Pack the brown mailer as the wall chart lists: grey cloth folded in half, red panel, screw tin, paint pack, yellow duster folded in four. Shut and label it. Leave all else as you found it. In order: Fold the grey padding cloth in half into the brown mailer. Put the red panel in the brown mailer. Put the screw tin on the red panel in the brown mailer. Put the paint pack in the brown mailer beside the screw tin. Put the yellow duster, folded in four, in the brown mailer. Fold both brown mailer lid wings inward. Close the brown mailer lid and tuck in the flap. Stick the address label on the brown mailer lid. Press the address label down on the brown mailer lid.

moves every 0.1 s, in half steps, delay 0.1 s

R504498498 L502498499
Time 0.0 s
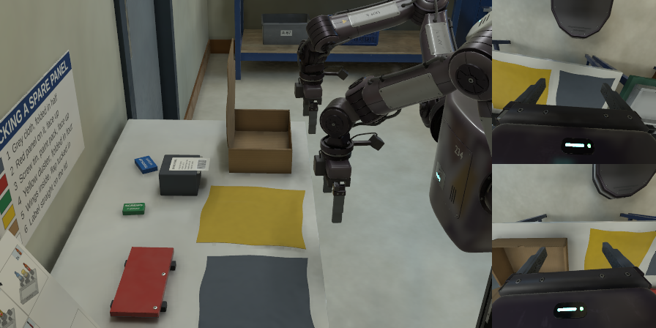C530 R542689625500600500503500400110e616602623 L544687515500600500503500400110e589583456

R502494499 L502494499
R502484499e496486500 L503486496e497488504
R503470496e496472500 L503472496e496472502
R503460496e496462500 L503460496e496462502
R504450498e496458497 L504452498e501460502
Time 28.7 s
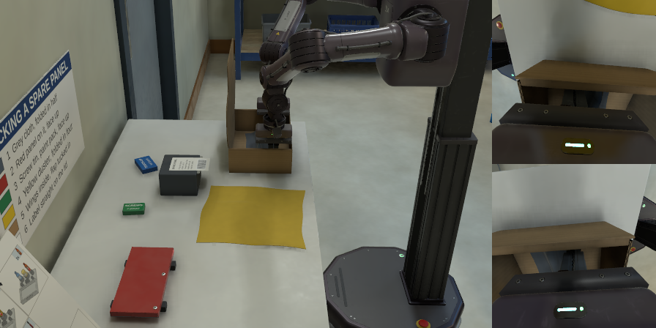C530 R520733696499600500600501495002e551618746 L518733644499600500400499505002e536620586

L501500497
hold
hold
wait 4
L501498502
hold
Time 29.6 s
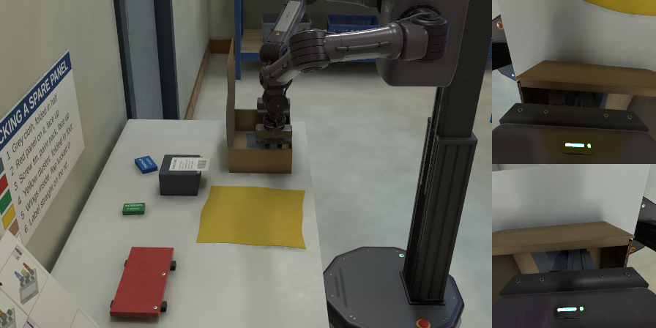C530 R520733696500600500600500495022e550618746 L518733644499600500400499505022e536620586

hold
hold
R502468499 L504474498
R502436499 L504444498e500464491
R504412500 L502420499
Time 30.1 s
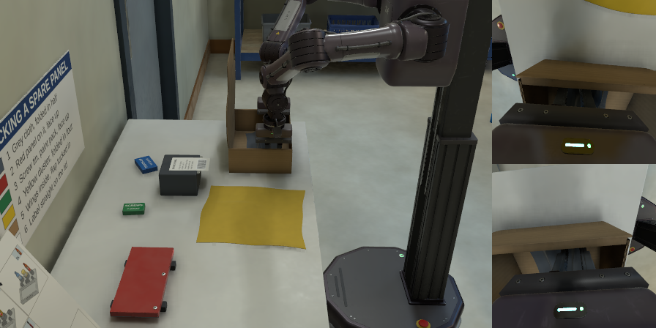C530 R520731696500600500600500495022e551617747 L518731644500600500400500505022e536619585

R505402502 L503412496
R513408509499494498500 L504414489499500498500
R521422521499488498500 L502418481499500498513e511452472
R536442538502482499500 L502430468e515456466
R549460552502476499500 L504442454500500500533e520464455
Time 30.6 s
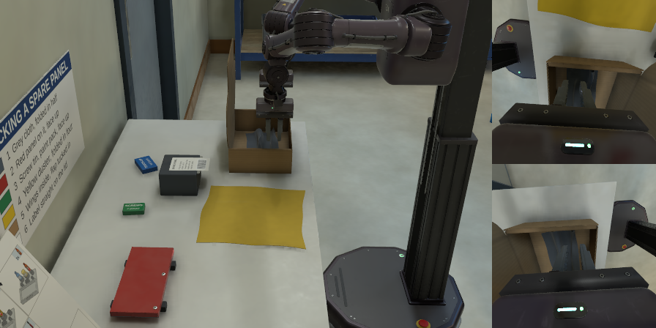C530 R523707698500600500600500500022e557604755 L518709642500600500400500505022e538605579

R560478564500470500500 L507456437e526474443
R570490575500464500500 L507466423500500500540e532480433
R573496578500462500500 L508472416500500500540e538484431
R572498580502462499500 L507476410500500500540
R574498580502462499500 L508476407499500498538
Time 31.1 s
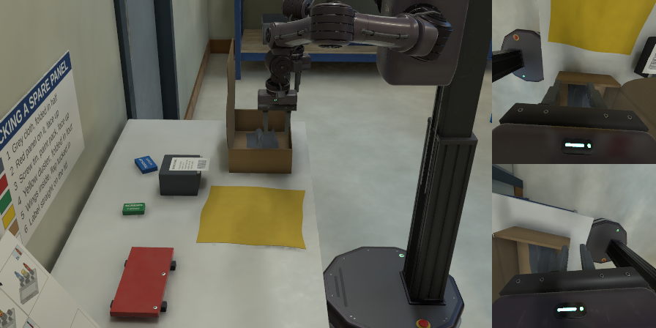C530 R539701717499600500595501530022e578602773 L519697624499600500400499504057e547598561

R572496574502464499500 L507478410499500498536
R562498563500468500500 L507482423
R549498552499474498500 L506484439500500500510
R532498533501484497500 L503490461
R515498517502492499500 L501496479e508494494
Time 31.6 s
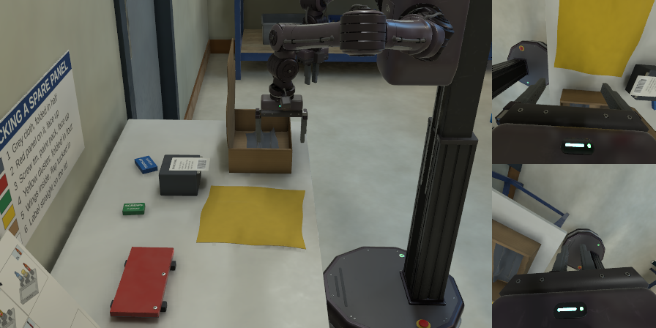C530 R557700735500600499581501558022e609614784 L520691602500600501400500505110e560597544

R506500508 L500498491
hold
hold
hold
hold
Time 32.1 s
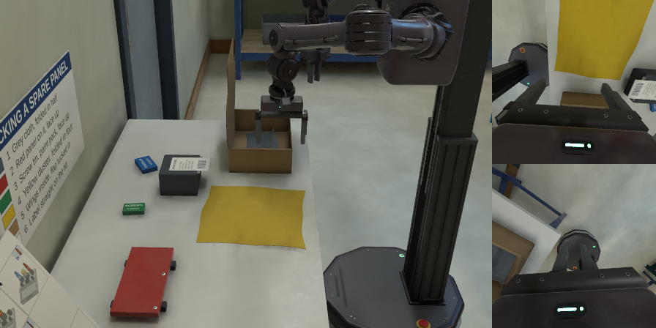C530 R559701738500600500579500561022e613615784 L520691599500600500400500504110e561596543

hold
B502502500
B506508500
B513518500
B520527499
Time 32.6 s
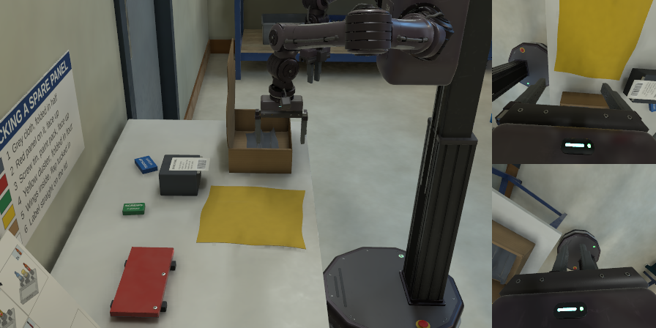C530 R558701737500600500579500561022e612615783 L520690599500600500400500504110e560596542

B526535499
B530542500
B534547500
B536550499
B537552499
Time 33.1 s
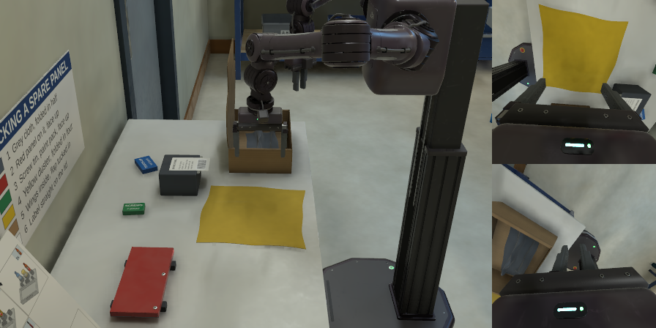C530 R542701717500600500579500561022e595615763 L503691579500600500400500505110e544596522

B537552499
B537549499
B534546500
B530541500
B525534499
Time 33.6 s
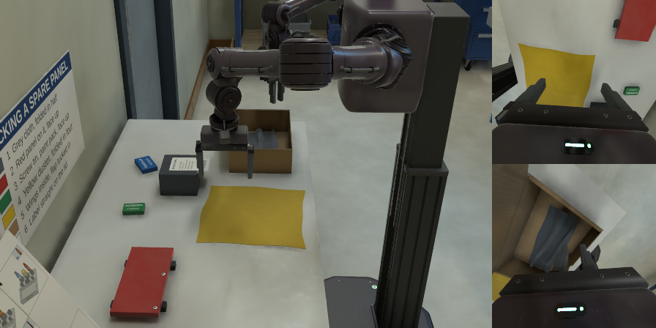C530 R521700690500600500580500560022e575615736 L481691552500600500400500505110e522596496

B519527499
B513519500
B507509500
hold
L503498505
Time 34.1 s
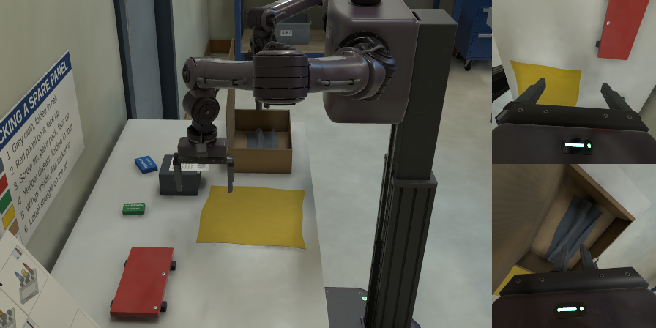C530 R511700677500600500580500560022e565616724 L471691539500600501400500505110e512596483

hold
hold
hold
hold
hold
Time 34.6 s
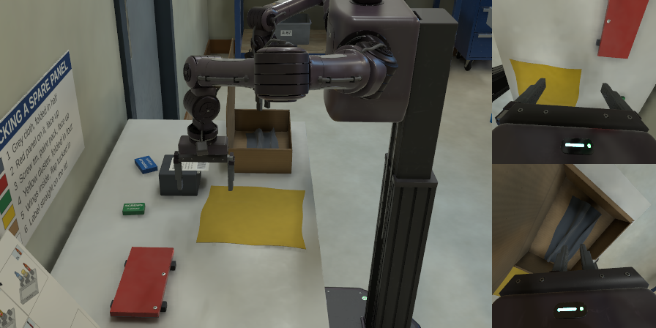C530 R511701678500600500580500560022e565615724 L471691540500600500400500505110e512596483

hold
hold
L500500496
L488504479
L472510460
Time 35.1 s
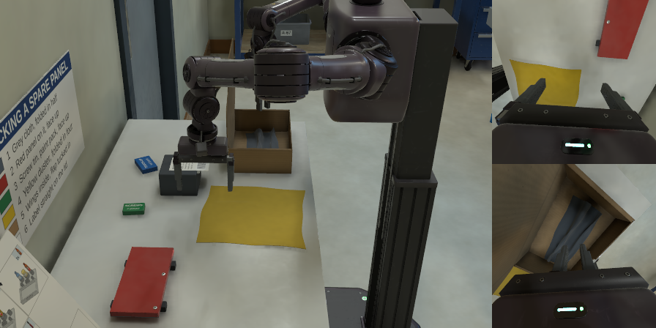C530 R511700678500600500580500560022e565615724 L471691540500600500400500505110e512596483

L455516444
L442520435
L434522432
L434522432
L436520433e478504519
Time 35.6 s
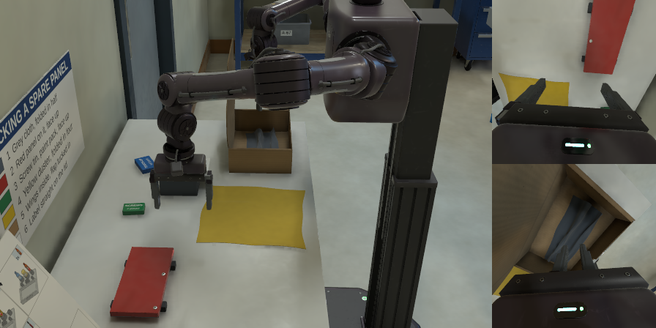C530 R511700678500600500580500560022e565615724 L457695525501600501400501505110e512599482

L437520435e476512520
L443526441e474528519
L452534448
L463544460
L475554472e476544520
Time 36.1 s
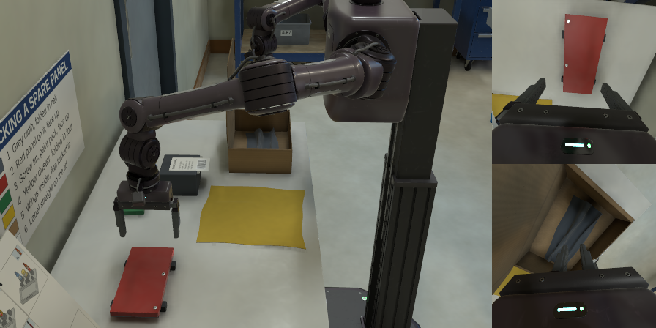C530 R511700678500600500580500560022e565615724 L439704507501600501400501505110e504606489

L487562486
L497568495
L501560497
L502548499
L503530501
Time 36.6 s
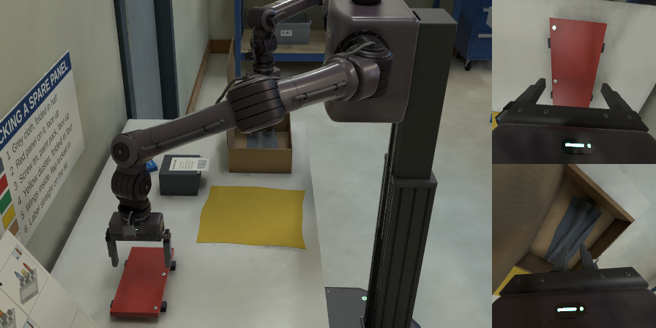C530 R511700678500600500580500560022e565615724 L436721504501600500400501505110e500617492

L503514501
L503504501
hold
hold
hold
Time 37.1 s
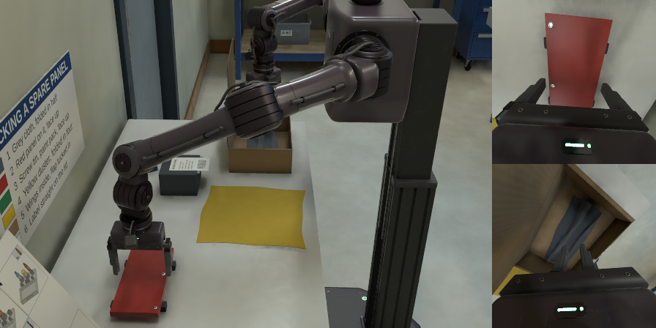C530 R511700678500600500580500560022e565615724 L436725504500600500400500505110e500618493

L504504498
L506512499
L504522500
L502526499
L504520498
L502510499
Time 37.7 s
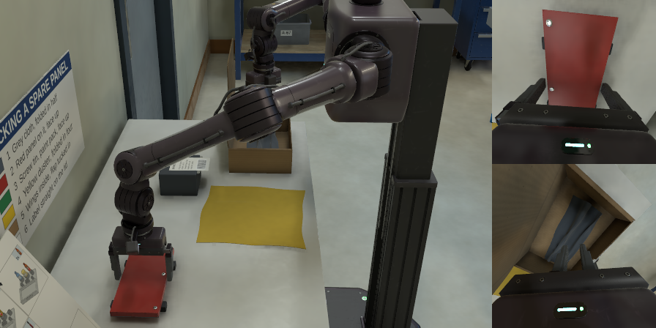C530 R511700678500600500580500560022e565615724 L436730504500600500400500505110e500621494

L503504501
hold
hold
L502498499498500501460
L502498499498500501460
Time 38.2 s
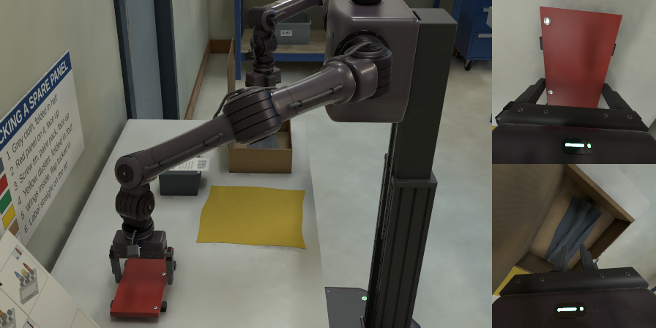C530 R511700678500600500580500560022e565615724 L436731504500600500400500505110e500621494

L502498499500500500460
hold
L504498500500500500460
L504498500500500500490
L502498499500500500490
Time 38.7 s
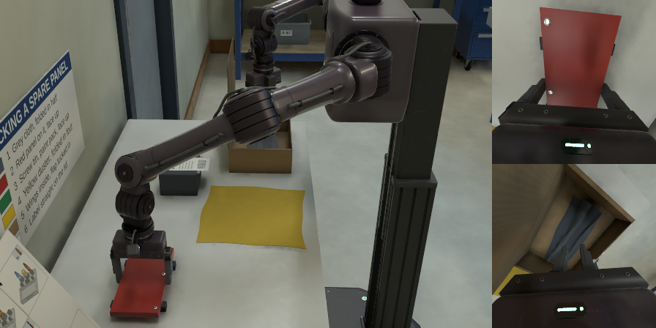C530 R511700678500600500580500560022e565615724 L436731504500600500400500505105e500621494

L502498499500500500490
hold
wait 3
L503474501
L503448501
L502428499
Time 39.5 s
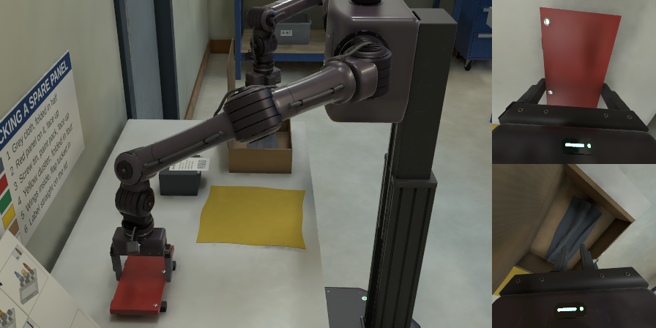C530 R511700678500600500580500560022e565615724 L436726504500600500400500505105e501618492

L504418500
L509416505
L515422513e514458487
L526434525e517462485
L538444537
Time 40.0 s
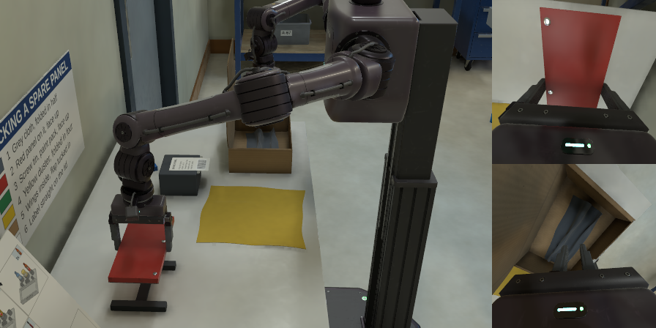C530 R511700678500600500580500560022e565615724 L438706506500600500400500505105e504609488

L551456551
L563464561
L570472566
L572474570
L571474572e507484497
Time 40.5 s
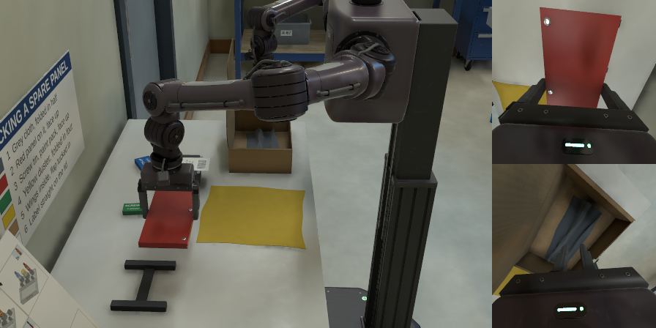C530 R511700678500600500580500560022e565615724 L456695524500600499400500505105e512604481

L569476569502500499500e504472503
L562480559e499474507
L550484547
L532490529
L518494514
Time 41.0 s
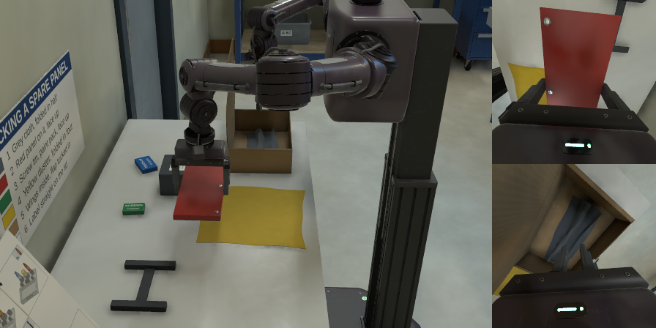C530 R511700678500600500580500560022e565615724 L470691538500600500400500505105e513599481

hold
hold
hold
hold
B498498500
B494491500
